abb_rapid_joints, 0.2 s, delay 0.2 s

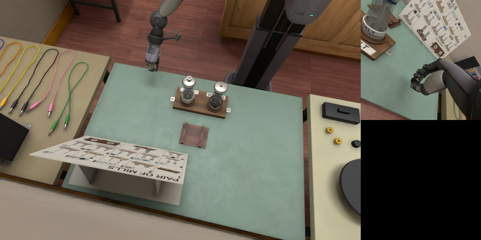R joints 149 60 -33 72 23 -26 -77, 416 -588 108, 0 0 -100, 99 -16 0, 12, tips 13 24 104, 20 48 106, 5 49 105, -8 31 51. Torso joints 808. Base. Camera 992 -359 897, -40 -7 -91, -21 98 2
MoveAbsJ [149.5,59.6,-32.6,72.3,23.0,-26.1,-77.0], vmax, fine, tool0;
g_MoveTo 12.3;
Set_thumb [12.7,23.7,104.4];
Set_index [20.3,48.1,106.1];
Set_middle [5.1,49.1,105.2];
Set_ring [-8.1,31.2,50.6];
Set_torso [807.8];
Set_base [0.0,0.0,0.0];

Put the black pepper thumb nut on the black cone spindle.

MoveAbsJ [164.2,45.5,-38.6,90.0,22.8,-32.5,-84.8], vmax, fine, tool0;
g_MoveTo 0.0;
Set_thumb [13.6,34.7,101.6];
Set_index [18.8,41.1,103.7];
Set_middle [4.5,44.4,103.3];
Set_ring [-8.1,31.3,50.6];
Set_base [0.1,0.0,0.0];
